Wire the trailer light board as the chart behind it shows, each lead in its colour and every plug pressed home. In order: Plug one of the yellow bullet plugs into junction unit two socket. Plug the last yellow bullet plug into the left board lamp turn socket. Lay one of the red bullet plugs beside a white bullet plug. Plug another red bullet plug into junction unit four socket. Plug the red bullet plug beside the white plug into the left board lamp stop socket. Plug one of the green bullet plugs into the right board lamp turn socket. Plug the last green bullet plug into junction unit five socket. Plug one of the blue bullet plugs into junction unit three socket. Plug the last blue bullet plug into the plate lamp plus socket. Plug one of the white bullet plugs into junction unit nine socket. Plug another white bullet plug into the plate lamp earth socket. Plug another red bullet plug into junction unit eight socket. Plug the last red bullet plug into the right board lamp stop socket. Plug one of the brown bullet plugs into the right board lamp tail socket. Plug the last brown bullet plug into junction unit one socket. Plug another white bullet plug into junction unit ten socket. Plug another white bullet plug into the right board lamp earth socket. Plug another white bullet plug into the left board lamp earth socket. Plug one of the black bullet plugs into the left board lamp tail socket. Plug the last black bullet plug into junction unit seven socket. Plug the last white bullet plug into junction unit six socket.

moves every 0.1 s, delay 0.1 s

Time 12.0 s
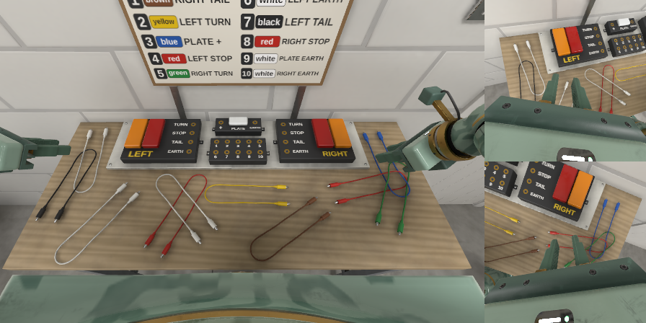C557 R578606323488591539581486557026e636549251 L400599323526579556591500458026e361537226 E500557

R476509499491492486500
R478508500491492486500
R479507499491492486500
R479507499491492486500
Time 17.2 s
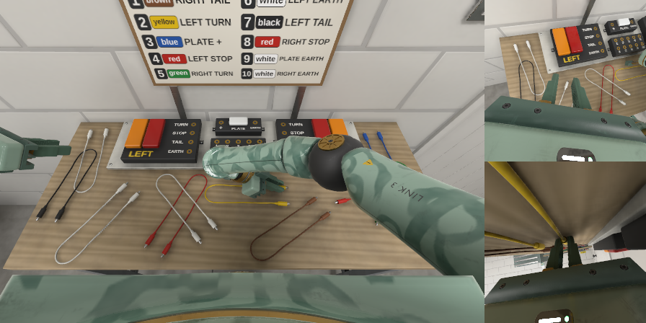C557 R528651322579561495506501600011e538576299 L400599323526578556591500458026e361537226 E500557

hold
hold
R501489500
R500476501501501502500
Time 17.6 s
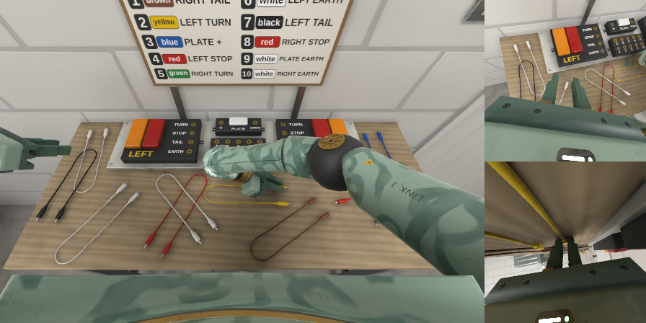C557 R528651323579561495506500600011e539576299 L400599323526578556591500458026e361537227 E500557

R499470501504504507500
R497469501507507511500
R495472503508509513500
R493477505508509514500
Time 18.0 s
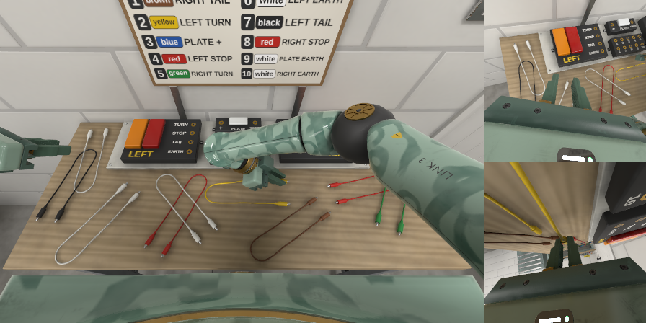C557 R527637323570571496513493599011e551562308 L400599323526578556591500458026e361537226 E500557

R491481507508508514500e523486507
R489484508508508513500e520492504
R488487510508508513500
R486489512508508514500
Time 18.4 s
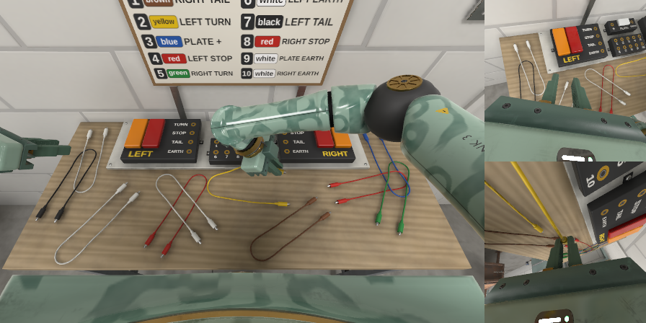C557 R522629327553585497528485595011e559556310 L400599323526578556591500458026e361537226 E500557

R486491513509508514500
R486493513509508514500
R485495513509507514500
R485496514509508514500
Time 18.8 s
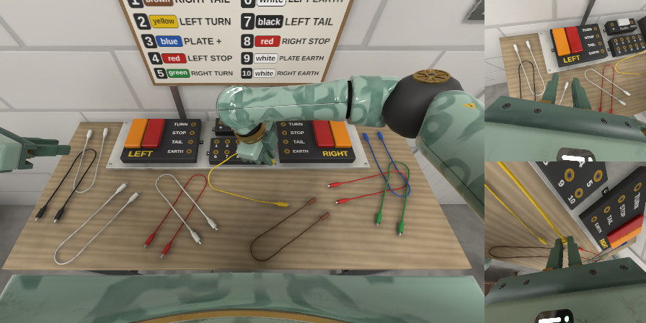C557 R516625333534594504543481588011e565556310 L400599323526578556591500458026e361537226 E500557

R485497514508508514500
R485498515509507514500
R484498515509507514500
R484498514509508514500
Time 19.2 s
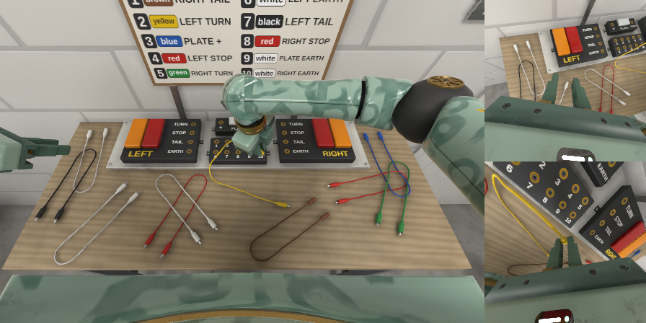C557 R509624339515598513558481579011e569559309 L400599323526578556591500458026e361537226 E500557

R484498515509508514500
R484498515509507514500
R484498516509507514500
R483498516509508514500
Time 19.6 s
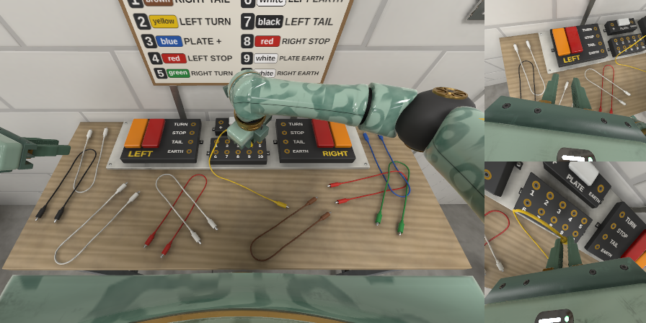C557 R502623346496597525571484569011e572563307 L400599323526578556591500458026e361537226 E500557

R482499517509508514500
R482500518509508514500
R481503519509507514500
R480507519509507513500
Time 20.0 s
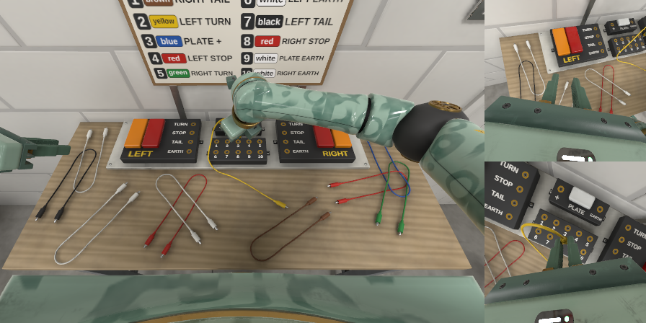C557 R494623354481590539581492558011e571568305 L400599323526578556591500458026e361537226 E500557

R483515516508506511500
R488522512506505509500
R494521506
R498517501
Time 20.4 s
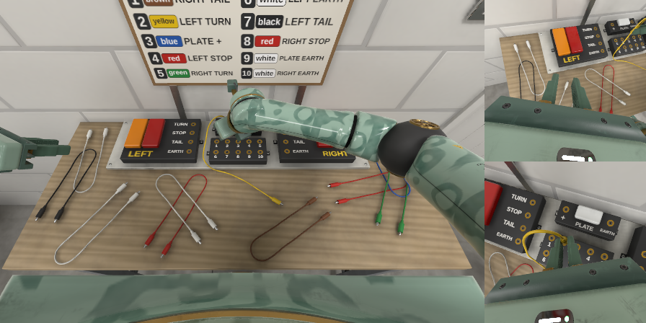C557 R487630361472582549587500550011e567575302 L400599323526578556591500458026e361537226 E500557

R500510499
R501505499
hold
hold
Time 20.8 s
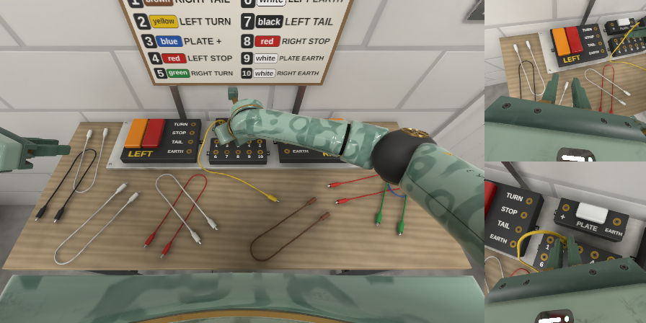C557 R487634361472582550587500550011e566576302 L400599323526578556591500458026e361537226 E500557

hold
hold
R498500497
R497502494
R498502495
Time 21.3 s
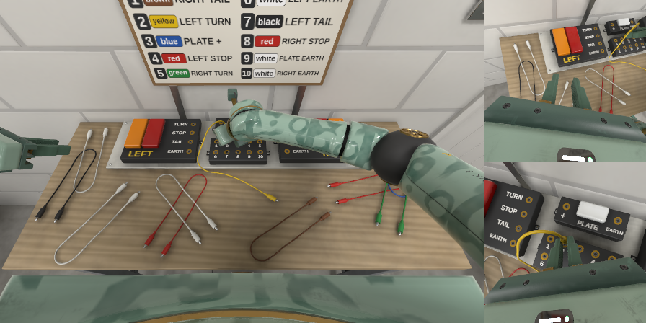C557 R486634360472582550587500550011e566577301 L400599323526578556591500458026e361537226 E500557

R499502498
R500505500
R500508500
R500510499
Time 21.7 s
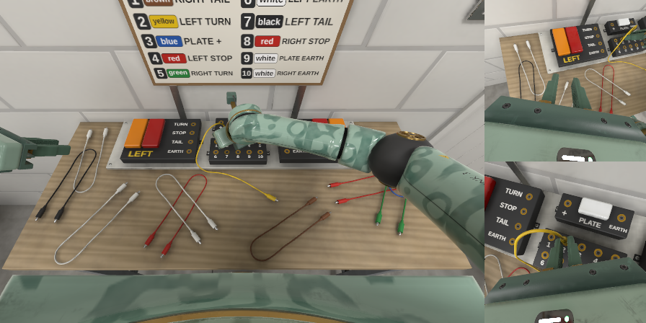C557 R486636360472582549587500550011e566577301 L400599323526578556591500458026e361537226 E500557

R501512499
R501514499500500500500
R501516500
R501515500
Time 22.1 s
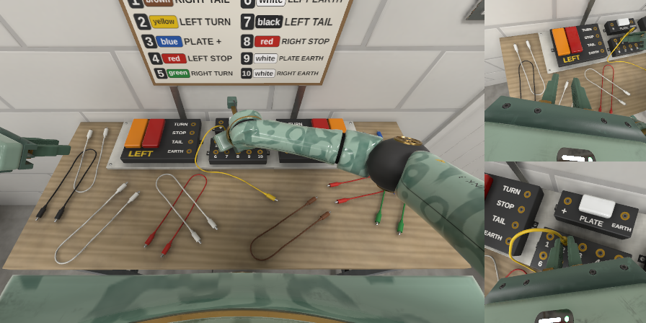C557 R486639360471581552587500550011e565579301 L400599323526578556591500458026e361537227 E500557

hold
hold
R501506499
R501499499
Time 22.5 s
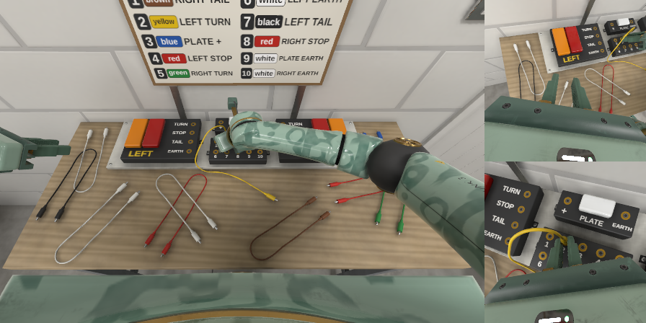C557 R486639360471581551587500550011e566580300 L400599323526578556591500458026e361537227 E500557

R500497500
hold
hold
hold
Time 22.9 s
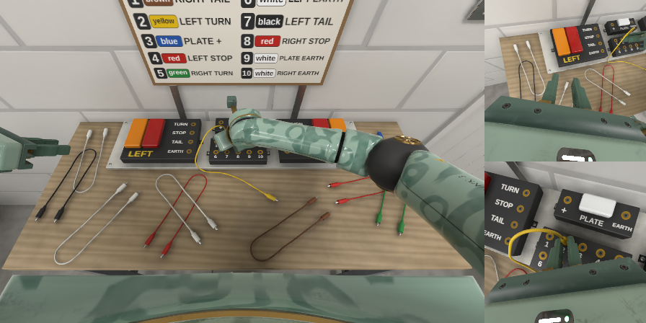C557 R486639360472582550587500550011e565579300 L400599323526578556591500458026e361537226 E500557

R500497499500500500515
hold
hold
hold
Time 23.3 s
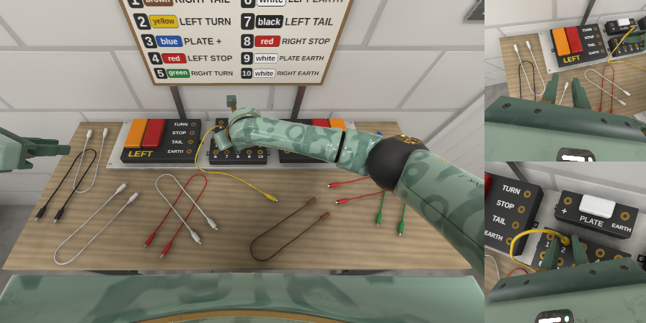C557 R486638360472582550587500550026e565579300 L400599323526578556591500458026e361537226 E500557

R501501500
hold
hold
hold
R503488494 L513503500498497501500
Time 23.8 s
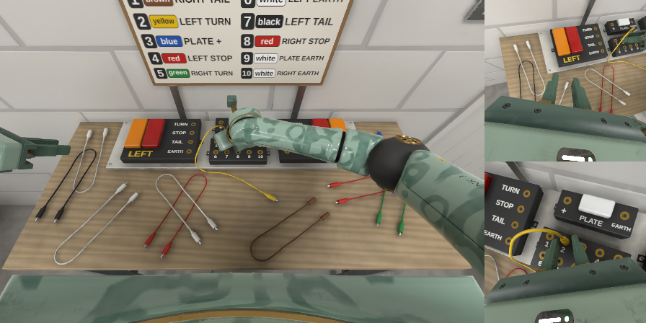C557 R486638360472582550587500550026e565579300 L400599323526578556591500458026e361537226 E500557

R507476488 L528507500494494503500
R512466484e524489503 L539509499491492504500
R517461482500501501500e528485503 L544510499489489504500
R523462480 L543510499487488504500
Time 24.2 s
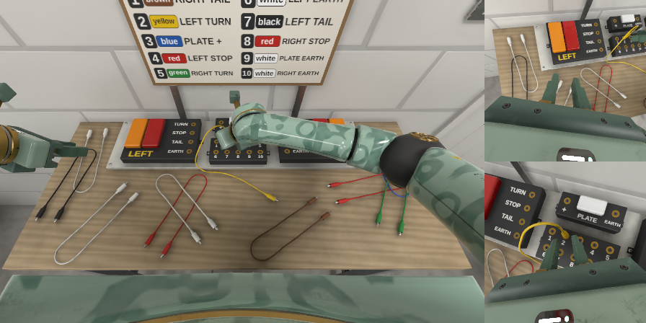C557 R490627354471582550587500550026e575575301 L413602323518585550594500467026e361538242 E500557

R530466480500501500500 L541509498486488503500
R537473482500501500500 L538509497486487503500
R543479484 L536508497487487503500
R546486485500501500500 L534507497487488502500e526498552
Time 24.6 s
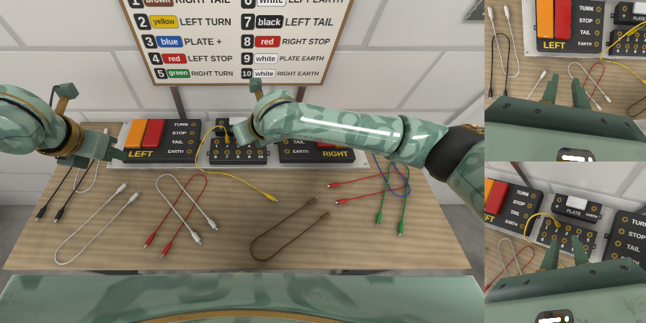C557 R502615347472581551587500549026e587571299 L429606322506593535598500483026e366541263 E500557

R548490486501502500500 L534507497486488501500
R549493487 L533507497486488500500
R550494488500501501500 L533507496486488499500
R549495488500501501500 L532506496486488498500
